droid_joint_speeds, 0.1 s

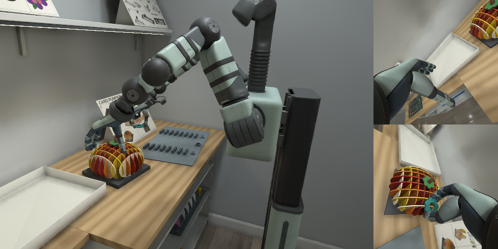R joints 143 -1 1 100 -21 -10 -26, 558 -105 210, -1 1 -100, 80 60 0, 35, tips 13 15 105, 20 62 105, 5 64 105, -8 36 47. L joints 154 -13 -58 122 -55 -9 -15, 440 351 298, 0 0 -100, -100 0 0, 81, tips 13 10 103, 18 -89 104, 3 -89 105, -11 -90 102. Torso joints 732. Base. Camera 50 965 607, 24 -92 -31, -96 -27 4

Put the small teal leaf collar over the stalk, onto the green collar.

[-0.45, -0.23, 0.28, -0.97, -0.03, -0.50, 0.12, 0.75, 0.000, 0.000, 0.000, 0.000, 0.000, 0.000, 0.000, 0.000, 0.000, 0.000, 0.000, 0.000, 0.00, 0.00, 0.00, 0.00, 0.00, 0.00, 0.00, 0.00, 0.000, 0.000, 0.000, 0.000, 0.000, 0.000, 0.000, 0.000, 0.000, 0.000, 0.000, 0.000, 0.000, 0.000, 0.000, 0.00]
